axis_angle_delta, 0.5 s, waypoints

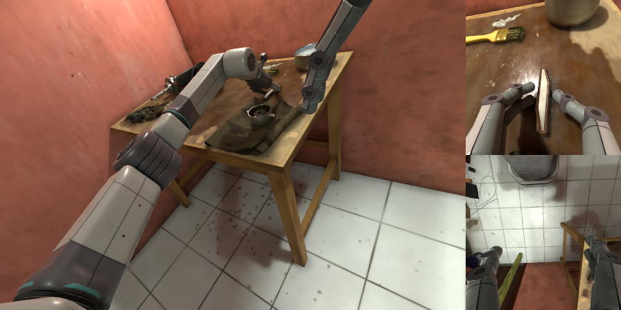R 561 69 252, 0 0 -100, 0 100 0, 126, tips 0 -75 146, 12 74 147, -12 74 147. L 995 470 20, 68 11 -73, -3 -98 -18, 27, tips 0 23 145, 12 -21 146, -12 -21 147. Camera 349 60 375, 51 60 -62, 54 -78 -31

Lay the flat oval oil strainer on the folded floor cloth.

right position: 0.0 0.0 0.0; rotation: 0.74 -0.67 0.07 0.1
left position: 0.0 0.2 -0.2; rotation: 0.74 0.57 0.36 0.4; gripper: 1.0; thumb: 0.0 -0.8 0.0; index: 0.0 0.9 0.0; middle: 0.0 0.9 0.0
